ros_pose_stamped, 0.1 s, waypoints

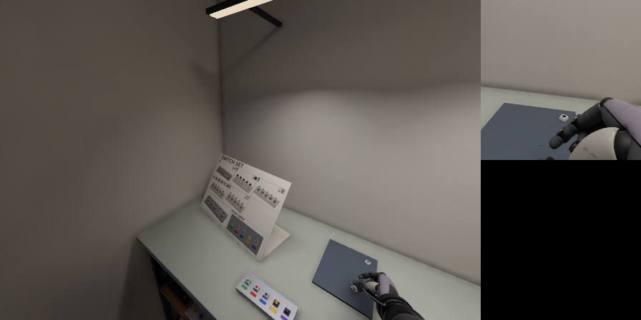R 512 -312 55, 64 29 -71, 57 -80 19, 5, tips 13 27 104, 13 52 105, 6 36 62, -8 34 55. Base. Camera 143 5 562, 93 7 -36, 7 -100 0
pose: {position: {x: 0.5121, y: -0.3123, z: 0.0551}, orientation: {x: -0.870, y: -0.312, z: -0.381, w: 0.030}}
gripper: {position: 0.0047}
thumb: {thumb_x: 0.0127, thumb_y: 0.0269, thumb_z: 0.1044}
index: {index_x: 0.0128, index_y: 0.0520, index_z: 0.1055}
middle: {middle_x: 0.0057, middle_y: 0.0365, middle_z: 0.0617}
ring: {ring_x: -0.0085, ring_y: 0.0338, ring_z: 0.0552}
base: {forward: 0.0000, left: 0.0000, turn_left: 0.000}

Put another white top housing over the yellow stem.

pose: {position: {x: 0.5100, y: -0.3194, z: 0.0558}, orientation: {x: -0.891, y: -0.272, z: -0.363, w: 0.028}}
gripper: {position: 0.0039}
thumb: {thumb_x: 0.0126, thumb_y: 0.0268, thumb_z: 0.1044}
index: {index_x: 0.0126, index_y: 0.0520, index_z: 0.1054}
middle: {middle_x: 0.0057, middle_y: 0.0365, middle_z: 0.0613}
ring: {ring_x: -0.0085, ring_y: 0.0338, ring_z: 0.0537}
base: {forward: 0.0002, left: -0.0001, turn_left: 0.001}
